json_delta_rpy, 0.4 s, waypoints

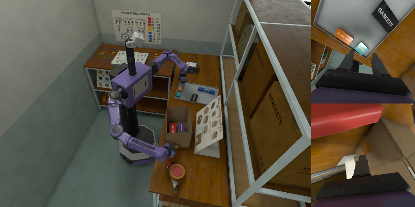R 631 -219 82, 12 80 -59, -91 32 25, 0. L 335 364 139, 1 0 -100, 71 -70 0, 53. Base. Camera 927 -859 1276, -42 56 -72, 81 59 -1

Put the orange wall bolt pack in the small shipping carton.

{"right": {"position": {"x": 0.0, "y": -0.1, "z": 0.0}}, "left": {"position": {"x": -49.6, "y": 80.0, "z": -46.3}, "rotation": {"roll": -0.2, "pitch": 0.3, "yaw": -27.0}}}
